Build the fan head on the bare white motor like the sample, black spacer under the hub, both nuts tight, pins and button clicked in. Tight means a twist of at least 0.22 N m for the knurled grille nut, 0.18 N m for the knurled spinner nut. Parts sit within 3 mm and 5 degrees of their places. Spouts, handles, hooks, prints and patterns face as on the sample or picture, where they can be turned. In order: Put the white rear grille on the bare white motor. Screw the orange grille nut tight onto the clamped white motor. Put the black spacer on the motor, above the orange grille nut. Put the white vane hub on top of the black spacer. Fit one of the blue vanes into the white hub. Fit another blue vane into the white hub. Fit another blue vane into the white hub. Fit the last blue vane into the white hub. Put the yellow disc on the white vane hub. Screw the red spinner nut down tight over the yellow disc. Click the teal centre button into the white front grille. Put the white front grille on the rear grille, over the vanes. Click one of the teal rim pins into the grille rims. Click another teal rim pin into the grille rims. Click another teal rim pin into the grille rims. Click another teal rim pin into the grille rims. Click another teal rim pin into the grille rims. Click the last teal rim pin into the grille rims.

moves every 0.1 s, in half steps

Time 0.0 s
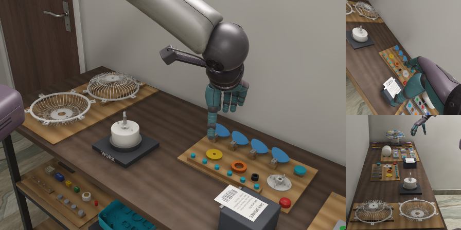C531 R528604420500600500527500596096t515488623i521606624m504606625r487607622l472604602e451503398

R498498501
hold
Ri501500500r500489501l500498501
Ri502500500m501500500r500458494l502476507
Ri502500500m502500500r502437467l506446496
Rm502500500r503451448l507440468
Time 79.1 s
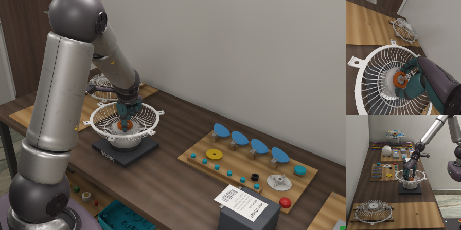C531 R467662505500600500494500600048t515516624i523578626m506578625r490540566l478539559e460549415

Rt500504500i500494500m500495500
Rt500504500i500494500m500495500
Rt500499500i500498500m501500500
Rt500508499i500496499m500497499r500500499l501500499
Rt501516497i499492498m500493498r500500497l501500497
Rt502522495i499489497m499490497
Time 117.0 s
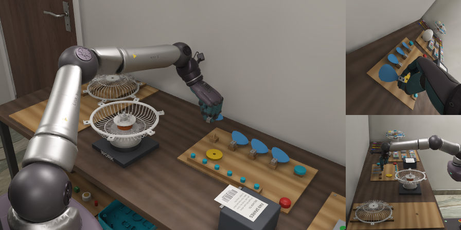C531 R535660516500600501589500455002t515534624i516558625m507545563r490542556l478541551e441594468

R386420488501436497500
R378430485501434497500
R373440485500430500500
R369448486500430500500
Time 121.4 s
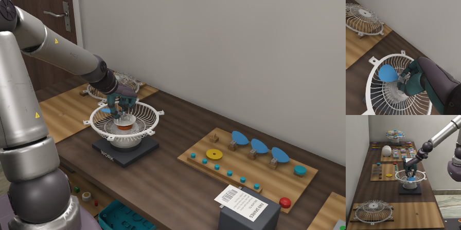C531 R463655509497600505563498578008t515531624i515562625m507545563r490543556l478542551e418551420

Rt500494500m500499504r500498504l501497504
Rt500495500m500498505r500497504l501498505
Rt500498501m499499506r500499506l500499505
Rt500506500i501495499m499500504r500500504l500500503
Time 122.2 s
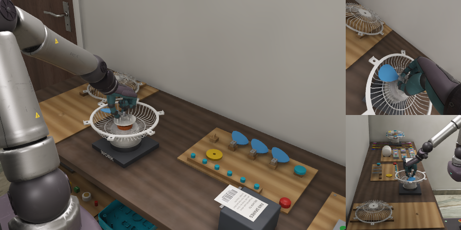C531 R463656509497600505563498578004t516533623i516560624m506543571r490540563l479540557e418551420

R501492497t499491501i498509501m500500502r500500502
R501478497t499493501i499505501m500500501r500500501l500500501
R506458499500504500500t500496500i500502500
R520440498500510500500t500501500i500499500
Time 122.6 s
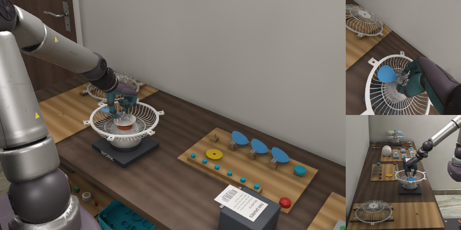C531 R463653509497600505563498577017t515524625i515569626m506543574r490540566l479539560e418551418

R545436495500520500500
R576448492500530500500i500499500
R600464491500540500500
R613480490497544499500
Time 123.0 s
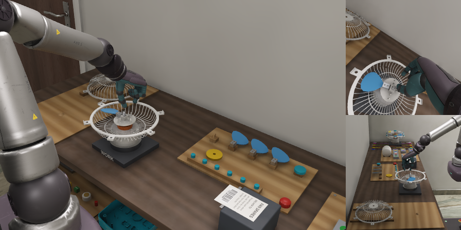C531 R473644508498600505574498567014t515526625i515567626m506543574r490540566l479539560e418551417

R614490492497546499500
R612498491497548499500
R607504491499548498500
R604508490499548498500
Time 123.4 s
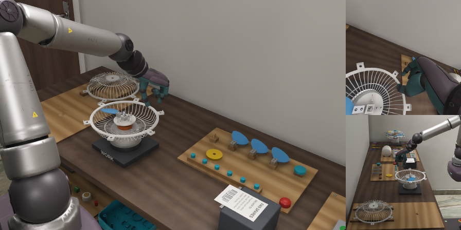C531 R490643508499600504588499548014t515526625i515567626m506543574r490540566l479539560e417556429

R602510490499548498500
R600512491499548498500
R598514492497548499500
R596516493498546501500
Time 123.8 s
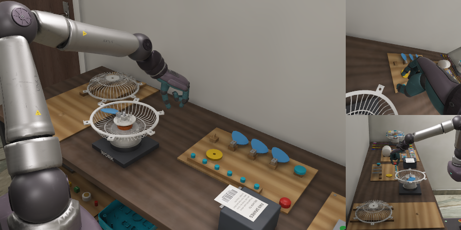C531 R509645507501600503598499518014t515526625i515567626m506543574r490540566l479539560e420564442

R597518490498546501500
R597522490500546500500
R597524490500548500500
R596528493500548500500
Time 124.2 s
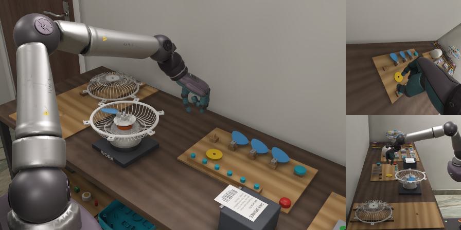C531 R525649506501600502600500491014t515526625i515567626m506543574r490540566l479539560e428574454

R598532492498548501500
R598538492498548501500
R598546492498546501500
R595554491500544500500
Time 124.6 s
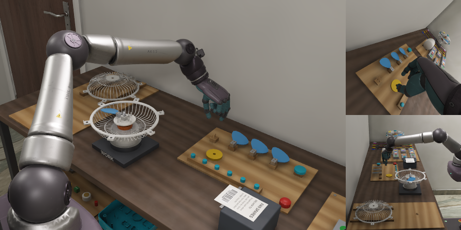C531 R540654506500600501594500467014t515526625i515567626m506543574r490540566l479539560e442587464

R586560491500542500500
R573564492500538500500
R553564493500530500500
R533556493500522500500
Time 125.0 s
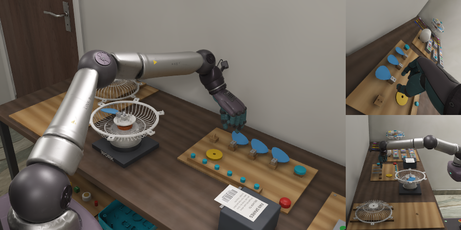C531 R555665505500600500583500444014t515526625i515567626m506543574r490540566l479539560e457600469

R516542496500514500500
R505522497500508500500
hold
hold
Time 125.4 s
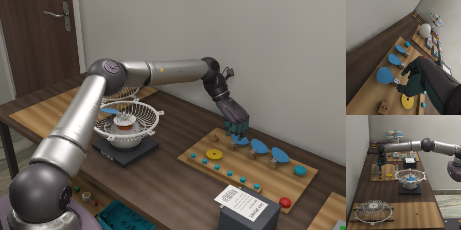C531 R557671505500600500579500439014t515526625i515567626m506543574r490540566l479539560e461605469

R501500497
hold
R501500497
R501510497
R500522496
R498530496e499520507
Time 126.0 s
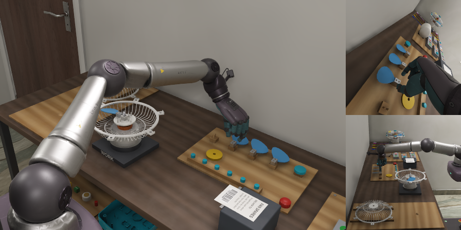C531 R557673505500600500579500439014t515526625i515567626m506543574r490540566l479539560e461606470

R498532496503500501500e498522508
R499526498e498518505
R501522497
R501512497500500500500
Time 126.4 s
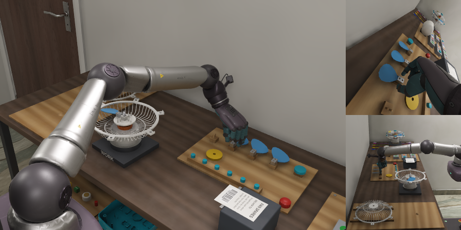C531 R557677505500600500579500439014t515526625i515567626m506543574r490540566l479539560e460609471

hold
hold
hold
Rt500505500i500495500
Ri500494500
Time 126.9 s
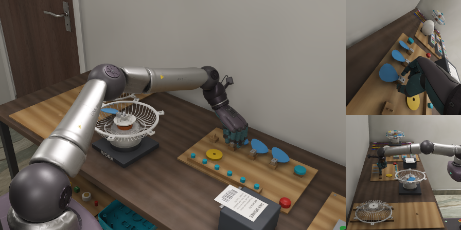C531 R557678505500600500579500439013t515527625i515566626m506543574r490540566l479539560e461609471

Rt500505500i500494500
Rt500505500i501494500
Rt500505500i501494500
Rt500505500i501494500
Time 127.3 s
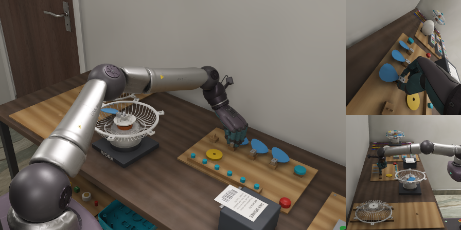C531 R557678505500600500579500439004t515533625i516560626m506543574r490540566l479539560e461609471

Rt501504498i501495498
Rt501508497i501491496m500500498r500500498l500500498
Rt501513495i502487494m500500497r500500497
Rm500500497r500500497l501500497
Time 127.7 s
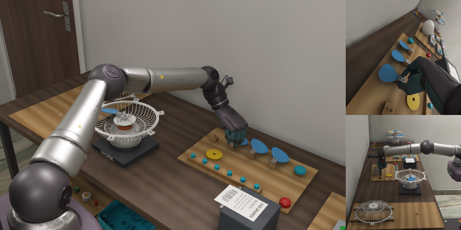C531 R557678505500600500579500439002t515533624i516558625m506543573r490540565l479539559e461609471

Rt501513496i502488496m500500497r500500497
Rm500500497r500500497l501501498
Rm500500497r500500497l500500498
hold
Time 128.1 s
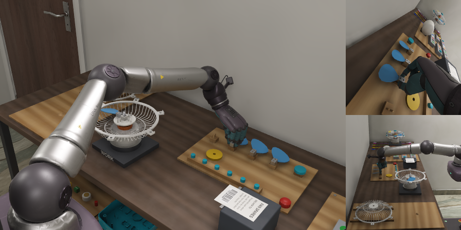C531 R557678505500600500579500439002t515534624i516558625m506544568r490540560l479540555e461609471

Rm500500497r500500497l500500498
R501490497
R501474497m500500497r500501498l500501498
R495452498
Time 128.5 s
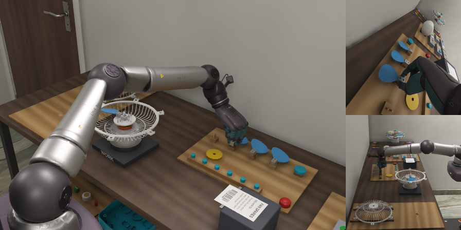C531 R557676505500600500579500439002t515534624i516558625m507544565r490540558l479540553e461609470

R483432498m500501498r499501499l500501498
R459420500
R430416502502502499500m500501498r500501499l500501499
R402420504
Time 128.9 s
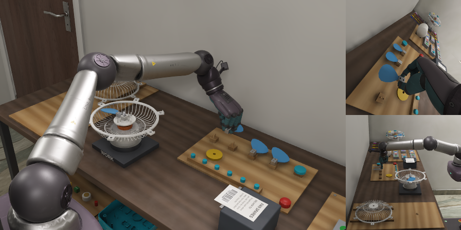C531 R549664505500600501579500438002t515534624i516558625m507545563r490541557l478542551e455601469

R384426505501504497500
R373434506t502512496r499501499
R370440505502504499500
R368446504e393462477
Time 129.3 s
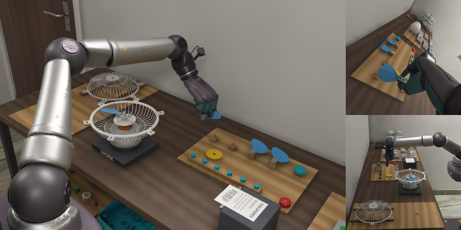C531 R528653506502600502578500437002t515534624i516558625m507545562r490542556l478542551e437591467

R366452505502504499500e396468473
R362456507
R362460507501504497500
R361466506
